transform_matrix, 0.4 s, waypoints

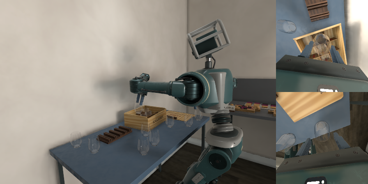R 217 -372 918, -16 3 -99, -18 -98 0, 76. L 536 63 1009, 19 17 -97, 90 -43 11, 57. Base. Camera -258 988 1281, 65 -75 -15, -76 -65 -4
right matrix: 0.970 -0.183 -0.157 0.217 -0.180 -0.983 0.032 -0.372 -0.160 -0.003 -0.987 0.918; gripper: 0.076
left matrix: 0.400 0.895 0.195 0.536 0.886 -0.432 0.168 0.063 0.235 0.105 -0.966 1.009; gripper: 0.057
base: 0.000 0.000 0.000

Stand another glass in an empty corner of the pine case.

right matrix: 0.971 -0.183 -0.157 0.217 -0.180 -0.983 0.032 -0.373 -0.160 -0.003 -0.987 0.893
left matrix: 0.400 0.895 0.195 0.536 0.886 -0.433 0.169 0.064 0.235 0.105 -0.966 0.967; gripper: 0.051
